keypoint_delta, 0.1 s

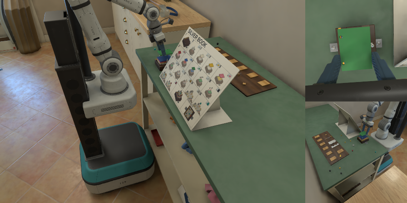R 49 555 1103, 27 96 7, 30 -1 -95, 55. Base. Camera 1506, 0 64 77, 100 1 0

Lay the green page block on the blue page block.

R500507501502500491498500509
